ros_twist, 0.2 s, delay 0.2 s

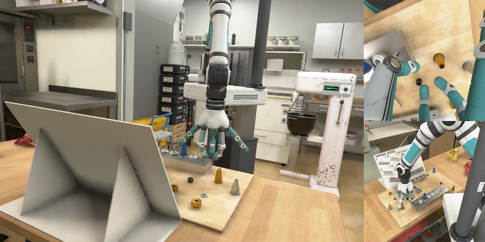R 341 419 99, 0 0 -100, 64 77 0, 36, tips 0 -26 146, 113 -36 129, 16 21 147, -15 21 147, -111 -36 130. Base. Camera 830 1071 361, -48 -85 -19, -87 48 6

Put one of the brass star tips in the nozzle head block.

twist: {linear: {x: -0.008, y: 0.038, z: -0.031}, angular: {x: 0.00, y: 0.03, z: 0.07}}
gripper: {position: 0.036}
thumb: {thumb_x: 0.000, thumb_y: 0.000, thumb_z: 0.000}
index: {index_x: 0.000, index_y: 0.000, index_z: 0.000}
middle: {middle_x: 0.000, middle_y: 0.000, middle_z: 0.000}
ring: {ring_x: 0.000, ring_y: 0.000, ring_z: 0.000}
little: {little_x: 0.000, little_y: 0.000, little_z: 0.000}
cmd_vel: {linear: {x: 0.000, y: 0.000}, angular: {z: 0.00}}
